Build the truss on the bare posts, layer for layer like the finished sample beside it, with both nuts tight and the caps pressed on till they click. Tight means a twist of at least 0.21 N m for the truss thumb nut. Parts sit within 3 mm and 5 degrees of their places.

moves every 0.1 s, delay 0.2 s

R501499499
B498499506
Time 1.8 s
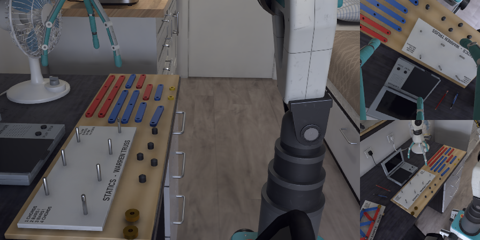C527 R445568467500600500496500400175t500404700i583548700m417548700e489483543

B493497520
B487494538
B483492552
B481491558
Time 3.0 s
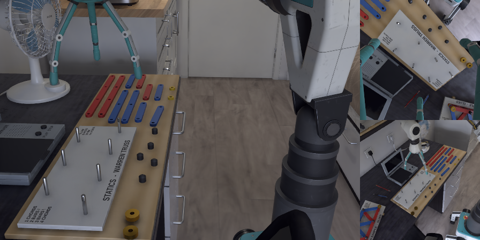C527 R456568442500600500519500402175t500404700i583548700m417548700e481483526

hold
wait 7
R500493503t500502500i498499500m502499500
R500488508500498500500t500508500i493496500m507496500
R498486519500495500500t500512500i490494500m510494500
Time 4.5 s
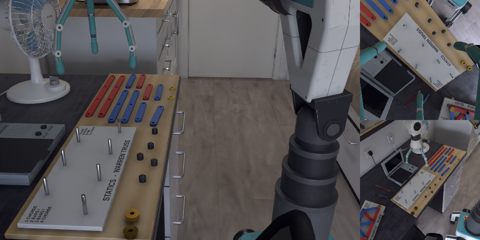C527 R455564449500600500525500403151t500418700i571541700m429541700e483483532

R490499563501481500500t500511500i491494500m509494500e518516551
R490499565501481501500t500511500i491494500m509494500e521516550
R490498565500481501500t500511500i490495500m510495500e523518548
R490499566501481500500t500511500i490495500m510495500e523520545
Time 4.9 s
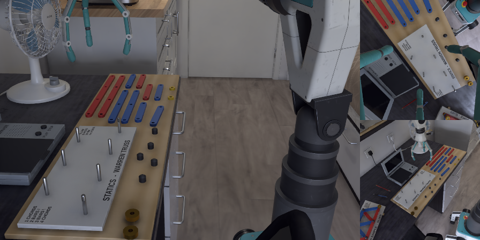C527 R450564469500600500544500410123t500433700i559534700m441534700e487488548

R489499566501480500500t500511500i490495500m510495500e524522543
R489500566501480500500t500511500i490494500m510494500e524520538
R489502565501480500500t500512500i490494500m510494500
R490506564501481500500t500512489i490494493m510494493
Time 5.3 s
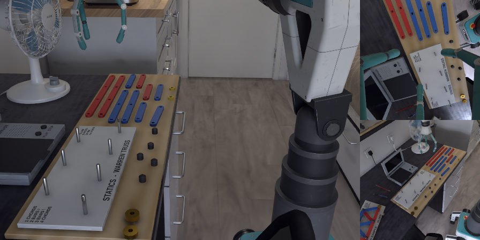C527 R446564492500600500563500423094t500448700i547527700m454527700e495494564

R489511564501481500500t500512478i490494483m510494483
R490518563501481500500t500512471i490494473m510494473
R490524561501480500500t500511480i491495476m509494476
R491531556501480501500t500510491i491495486m509495486e519524521
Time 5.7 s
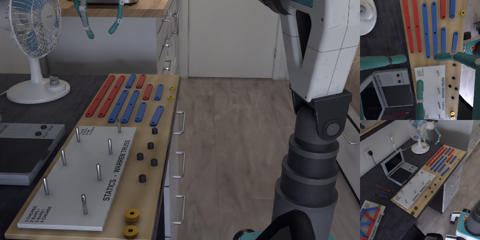C527 R442567514500600500579499439058t500465682i531518687m469518687e503501576

R492538551501480501500t500500499i498499500m501499500e517523518
R493546544500481501500t500512494i486492493m514492493e516522516
R494552538500481500500t500502499i498499498m502499498e512523513
R496555529500481501500t500510496i490494493m511494493
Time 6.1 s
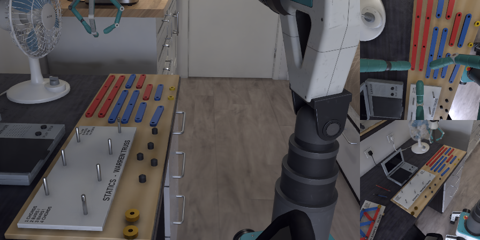C527 R438578533500600500591500459039t500474668i523513670m477513670e510509584

R497555521501482501500t500496503i504502503m496503503
R499551514501484501500m497502502
R500546509501486501500i505503503
R500540505500489500500
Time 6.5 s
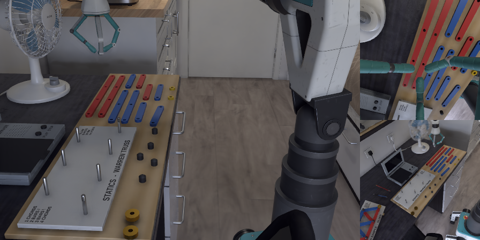C527 R436597543500600500598500480024t500481666i516509666m484509666e514517587

R501534502500491500500
R501527501
R501521500500497501500
R501518500
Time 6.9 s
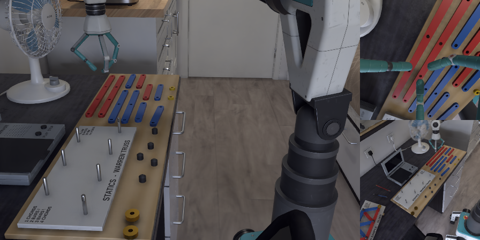C527 R436611545501600500600499493031t500478668i519511668m481511667e513521587

R501518499
R501518499
R501517499
R501513499
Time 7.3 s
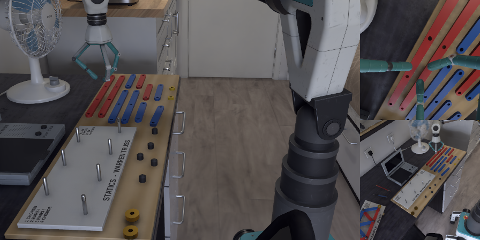C527 R436618545500600500600500494031t500478668i519511668m481511667e512523587

R501510499
hold
hold
hold
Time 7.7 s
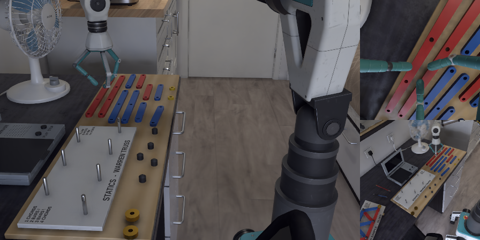C527 R436623545500600500600500494031t500478668i519511668m481511667e511524587

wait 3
R502497498
hold
R502497498
hold
hold
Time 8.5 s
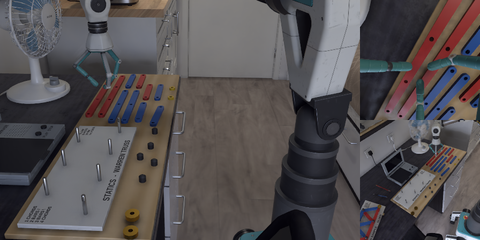C527 R436623545500600500600500494031t500478668i519511668m481511667e511524587

R501504501
R501510502
R501513502500499500500
R501513501
R501510500
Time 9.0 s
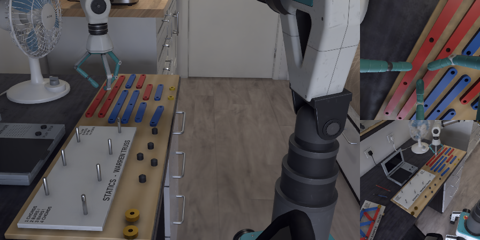C527 R436625545500600500600500494031t500478668i519511668m481511667e511525587

R501508499
R501507499
R501506499
hold
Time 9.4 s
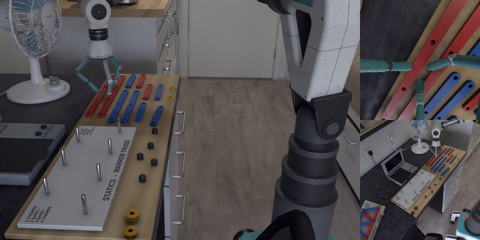C527 R436629546500600500600500495031t500478668i519511668m481511667e510526586

hold
hold
hold
Rt500505500i496498500m504498500
hold
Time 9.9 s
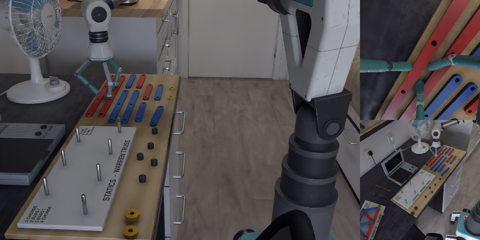C527 R436631546500600500600500495031t500478668i519511668m481511667e510526586

Rt500501500i496497500m504498500
R502499500t500499499i496497499m504497500
Ri495497499m504497500
Ri495497500m504497500
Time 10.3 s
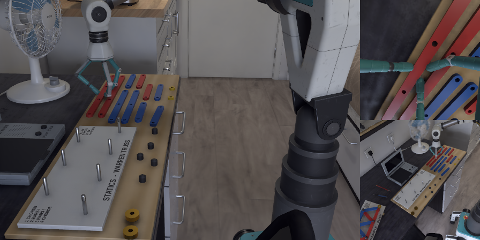C527 R436630546500600500600500495025t500479668i516510668m485510667e510526586

R501499499i496497500m504497500
Ri496497500m500499500
Rt500501500i496496500
Ri495496500
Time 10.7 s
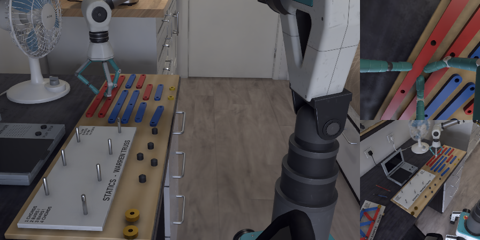C527 R436631546500600500600500495020t500478668i511507668m489507668e510526586

Rt500501500i495496499
Ri495496499
Ri495495498
Rt500501499i495495498
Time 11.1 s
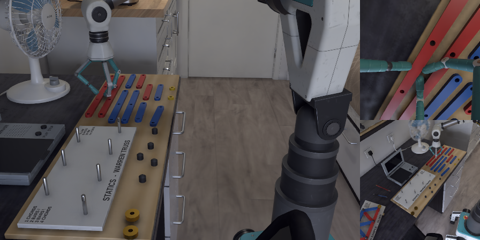C527 R436631546500600500600500495019t500477668i507506669m488507668e510526586

Rt500504498i497496496m503498498
Rt500507497i495495495m506497497
R501494499t500507497m506497497
R501486499
R501475497i496494496m501497498
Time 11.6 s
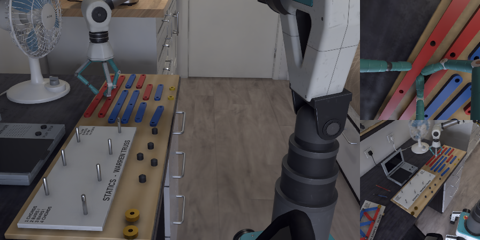C527 R436631546500600500600500495015t500477667i505506668m491506666e510526586

R502466495m501498499
R504459486
R507454475t500506498m502499500
R510456460
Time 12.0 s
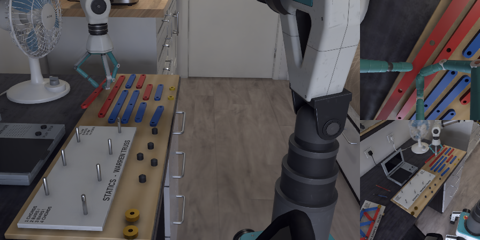C527 R436623545500600500600500495011t500479667i503505666m493505665e511525587

R513462448
R515471439e480484485
R517480434
R517487431
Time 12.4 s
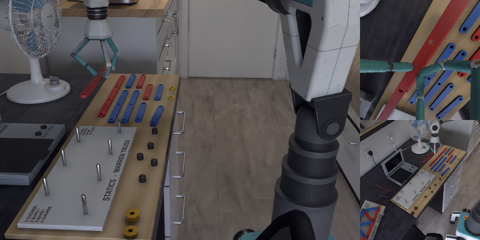C527 R439609532499600500600501495011t500479667i503505666m493505665e510522586

R517493430
R517496430
R517498430
R518499430e466487462
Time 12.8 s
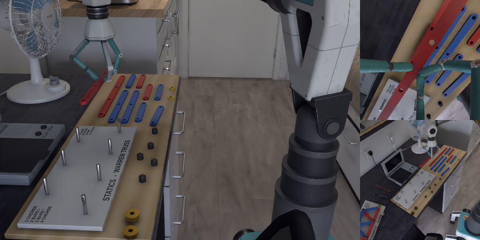C527 R445605509500600501600500495011t500479667i503505666m493505665e501516578

R517499430
R517498430
R517498430
R518498430e470493449
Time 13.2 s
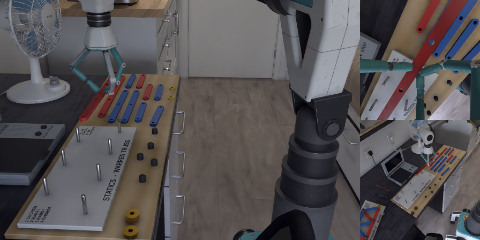C527 R450605485500600501600500495011t500479667i503505666m493505665e489512565

R517499430e472494446
R517499431e475495445
R516499434t500506497i497495499m502498499e478499446
R515499438e482499447
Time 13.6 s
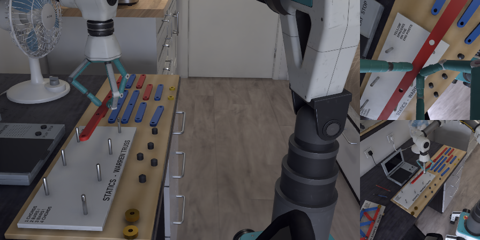C527 R456605462500600501600500495011t500479667i503505666m493505665e478509547

R514499444
R513500452
R511503459
R508507469
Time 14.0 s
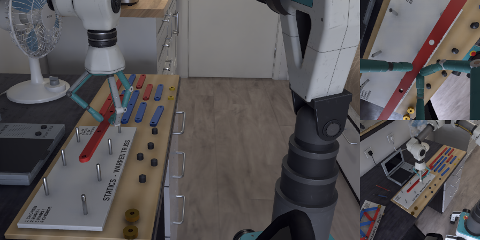C527 R461605441500600501600500495011t500479667i503505667m493505666e471508527

R505512480
R503511490499500500500
R502507496
hold
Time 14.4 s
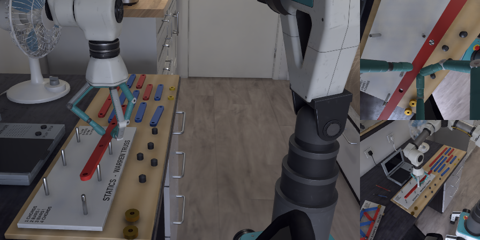C527 R463608431500600500600500495011t500479667i503505667m493505666e469509516

hold
hold
hold
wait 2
R501500500
